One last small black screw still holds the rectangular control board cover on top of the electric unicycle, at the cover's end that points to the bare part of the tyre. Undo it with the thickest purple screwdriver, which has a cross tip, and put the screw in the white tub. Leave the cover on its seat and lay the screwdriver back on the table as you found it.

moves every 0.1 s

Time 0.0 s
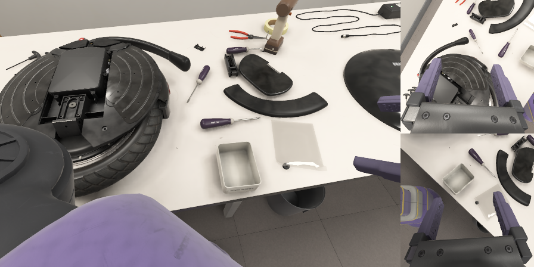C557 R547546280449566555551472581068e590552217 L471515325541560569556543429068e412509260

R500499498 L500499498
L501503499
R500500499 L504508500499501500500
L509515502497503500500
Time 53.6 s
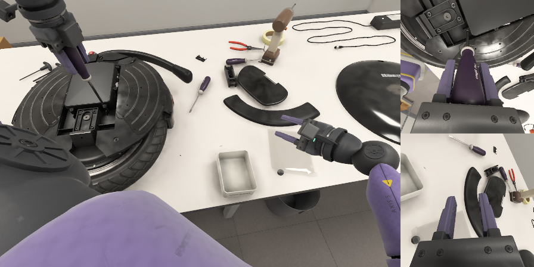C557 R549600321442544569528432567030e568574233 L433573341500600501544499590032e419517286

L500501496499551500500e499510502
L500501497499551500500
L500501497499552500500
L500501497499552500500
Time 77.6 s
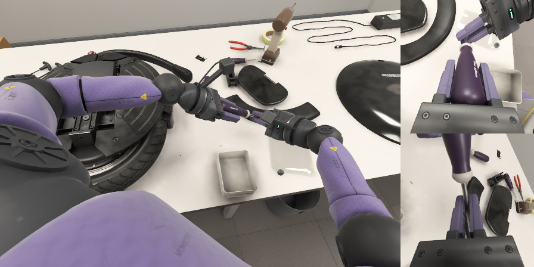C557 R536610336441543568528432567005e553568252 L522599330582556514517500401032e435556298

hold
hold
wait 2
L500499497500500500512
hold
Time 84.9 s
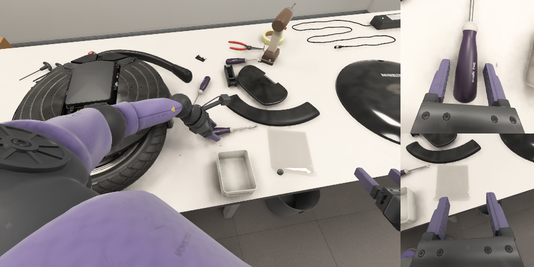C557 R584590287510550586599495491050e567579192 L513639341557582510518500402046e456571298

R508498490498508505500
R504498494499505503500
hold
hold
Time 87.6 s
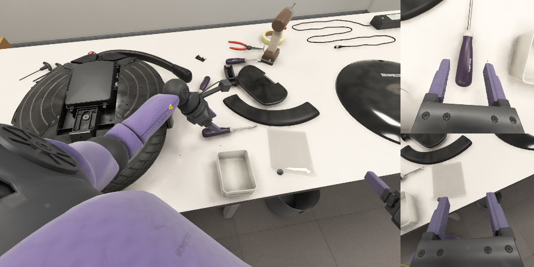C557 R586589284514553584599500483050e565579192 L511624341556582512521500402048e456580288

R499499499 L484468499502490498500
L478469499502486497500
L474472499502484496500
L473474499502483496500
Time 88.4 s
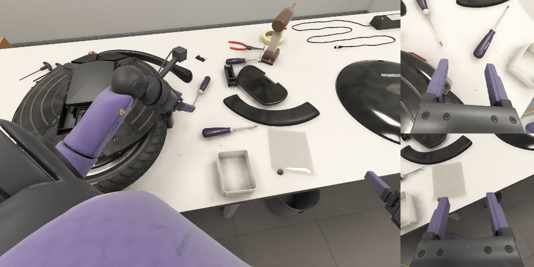C557 R586589284514553584599500483050e566580192 L489601341550574544565501424050e438580274

L472477498502482497500
L471479498502482497500
L470483499503482497500
L468489499504482497500
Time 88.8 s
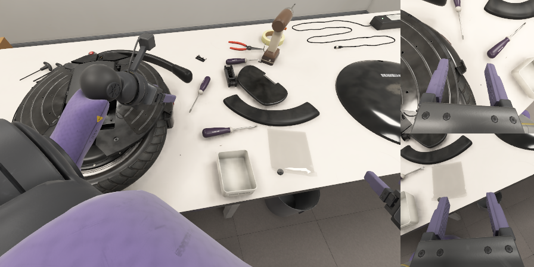C557 R586590284514553584599500483050e566580192 L475592341539570560583501445050e435581267

L466495498504482498500
L465500497504482499500
L465502497504482499500
L465502497504482499500
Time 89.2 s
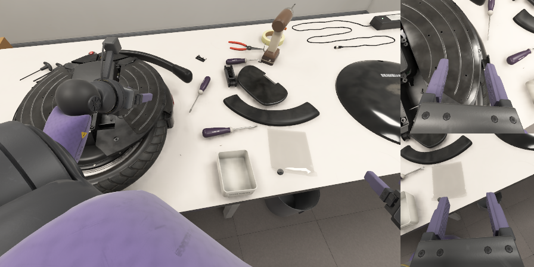C557 R587590284514553584599500483050e566580192 L459592340522566572595502470050e435582257

L464502498504482499500
L464502498505482499500
L465503497505482499500e516508487
L465504496504482499500e518509491
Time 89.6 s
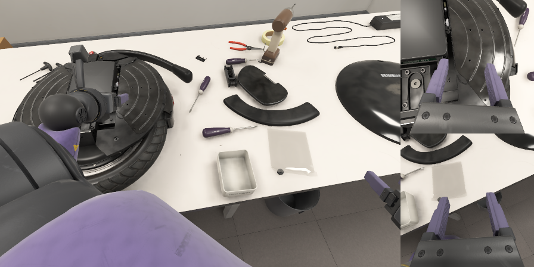C557 R587589285514553584599500483050e566580192 L443594339502561579600502497050e440584249

L469505497504484499500
L476507498503487499500
L483508498502491499500
L491507499502495499500
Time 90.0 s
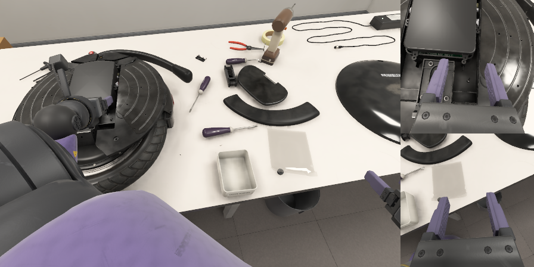C557 R587589285514553584599500483050e566580193 L434597338489558581599500514050e444586247

L496505499501498500500
hold
hold
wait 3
L500500500
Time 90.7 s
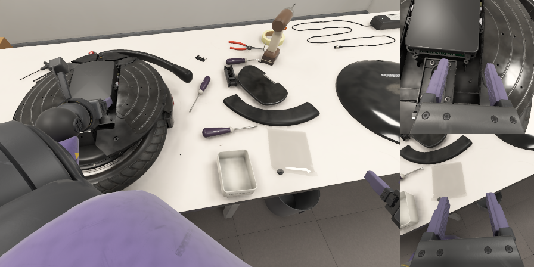C557 R587589284515553584599500483050e566580193 L433598338488557581599500515050e445586246

hold
hold
hold
L500500501500500500465
L500502503
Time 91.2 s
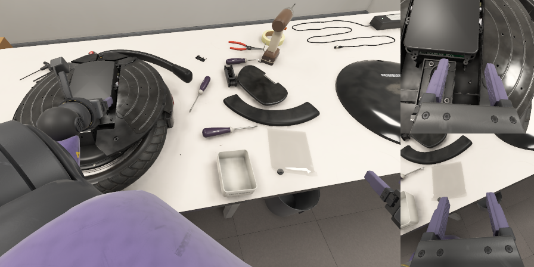C557 R587589285514553584599500483050e566580193 L433598339488557581599500515050e445587247

L500505506500499500500
L500506509
L499507510500499500500
L499507508
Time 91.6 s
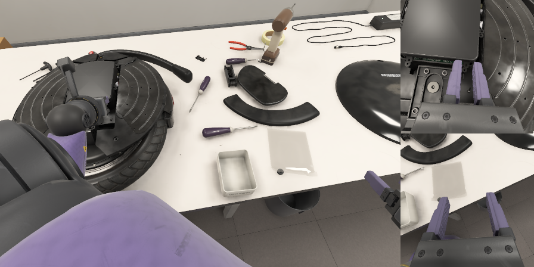C557 R587589284514553584599500483050e566580192 L433601343487557581599500516015e446587250

L500507505
L500506503
L499504501
L499502499
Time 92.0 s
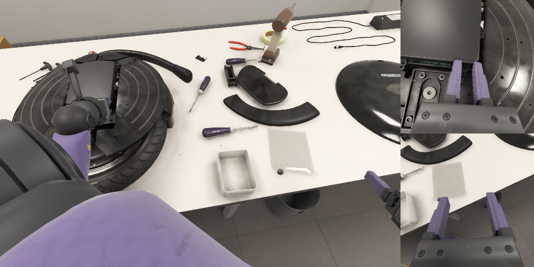C557 R587589284515553584599500483050e566580192 L433604344487557581599500516015e447588252

hold
L500500499
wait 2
L500500499
L500501500
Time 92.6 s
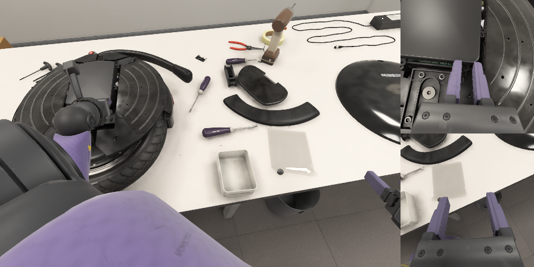C557 R587589284515553584599500483050e566580192 L433604344487558581599500516015e447588252

L499502500
L499502499
L500501499500499500500
L500501499
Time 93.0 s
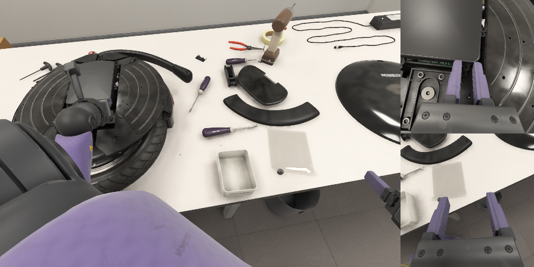C557 R587589284515553584599500483050e566580193 L433605345486557581599500517015e448588252

hold
L499500499500500499494
hold
L499499499500500500494
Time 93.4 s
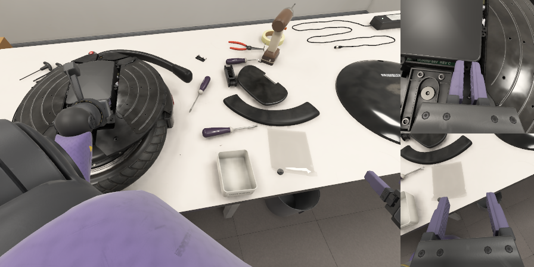C557 R587589284514553584599500483050e566580192 L433605345486557581599500517009e448588252

L500499499500500500496
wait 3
L500500499500500500497
hold
hold
L499499499
hold
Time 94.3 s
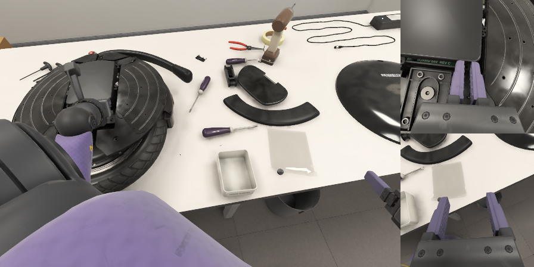C557 R587589284514553584599500483050e566580192 L433605345486558581599500517008e448588252

L499499498500501500500
L500498497
L500498496
L500499496500501500500
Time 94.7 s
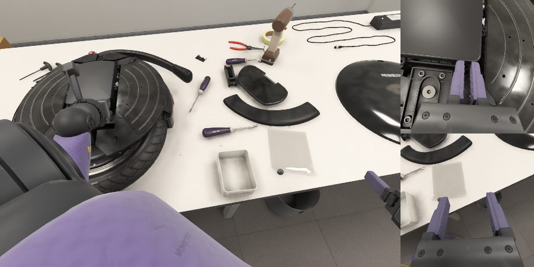C557 R587589284515553584599500483050e566580192 L433605344487558581599500516008e447588251

L499500496
L499500497
hold
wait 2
L500499498
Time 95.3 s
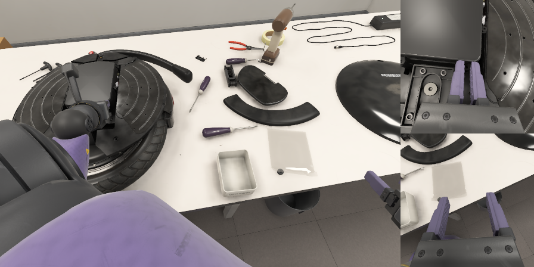C557 R587589284514553584599500483050e566580192 L433605343488558581599500515008e447588250

L500499498500501500500
L499499498
L499500497
hold
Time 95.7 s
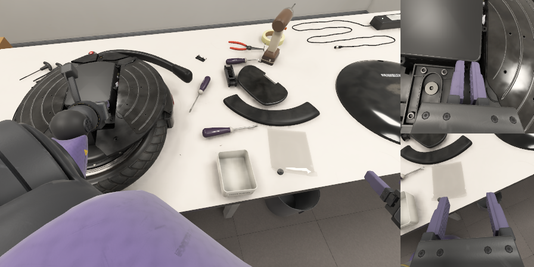C557 R587589284515553584599500483050e566580192 L433605342488558581599500514008e446587249

L500500498501500500505
hold
hold
hold
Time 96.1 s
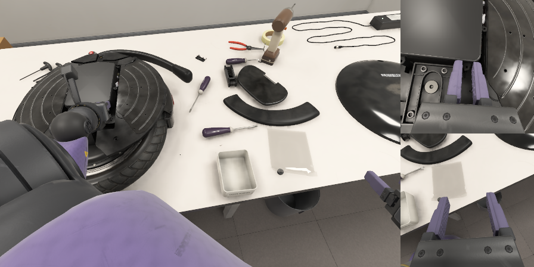C557 R587589284514553584599500483050e566580192 L433605342488557581599500515013e446587249

hold
L500497499
L500495499
L500494498499500500500
L501493496497500500500
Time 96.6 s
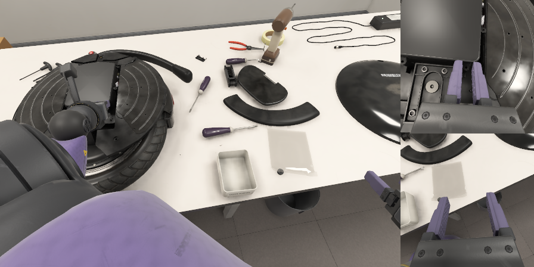C557 R587589284515553584599500483050e566580192 L433604342488557581599500514013e446587249

L501494495493500499500
L502497495488500498500
L503499495485500498500
L503499494484500498500
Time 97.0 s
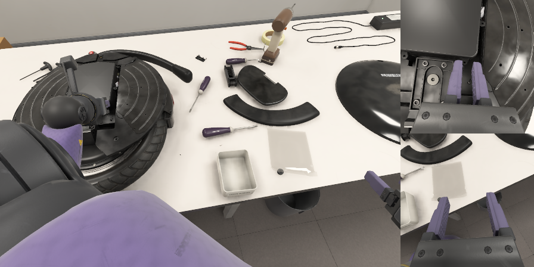C557 R587589284514553584599500483050e566580192 L434603340490570570599500514013e443586254

L503499493483500497500
L503500493482500497500
L503499493482500498500e485490522
L503499492483500498500e482486520
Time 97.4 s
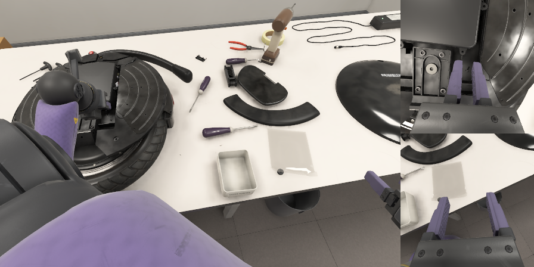C557 R587589284514553584599500483050e566580192 L436603337493587549599500515013e438583262

L502501493486500498500e483486515
L502503495490500498500e486488511
L501505496494500499500e491492505
L500507498e495496501
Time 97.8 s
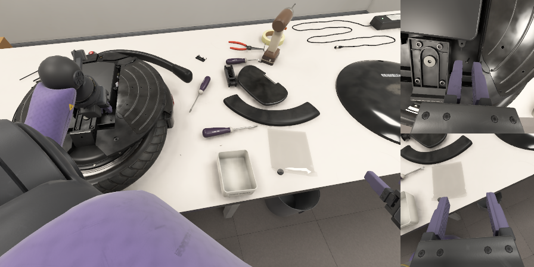C557 R587589284515553584599500483050e566579192 L436604336495594535599500515013e432578267

L501506499e496497499
L500504498e496497500
Le497498500
L500500499500500500500
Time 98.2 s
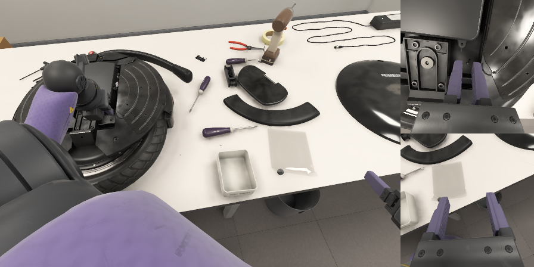C557 R587589284514553584599500483050e566580192 L436606335495594534599500515013e430577266

hold
hold
hold
L500501499
L500503499
